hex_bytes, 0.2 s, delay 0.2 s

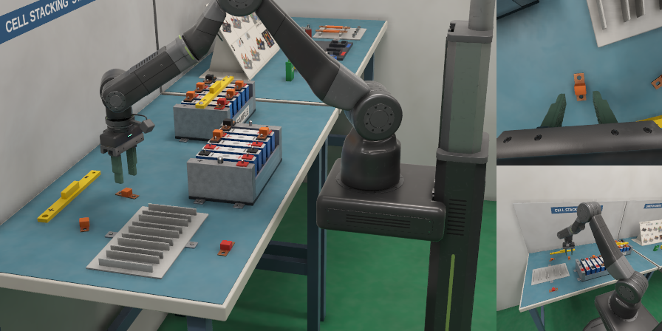R -324 787 1756, 0 100 1, -49 1 -87, 43. Base. Camera 845, -1 40 92, 100 3 0

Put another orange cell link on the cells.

80680990780C7FE7EE9C9800800800
